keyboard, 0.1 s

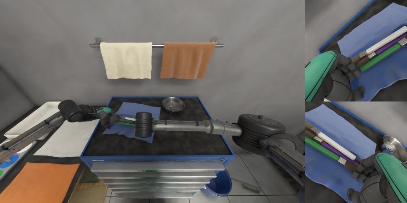R -40 426 308, -9 100 4, 18 -2 98, 22, tips 15 29 124, 21 65 125, 4 66 125, -12 68 122, -28 70 109. L -219 424 352, 9 100 1, -21 2 -98, 21, tips 16 -31 123, 21 -65 125, 4 -67 125, -12 -68 122, -28 -70 109. Base. Head 0 36. Camera 578, 0 61 79, 100 0 0

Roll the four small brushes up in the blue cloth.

R> f3 s2 z4 L> a2 f3 s2 x2
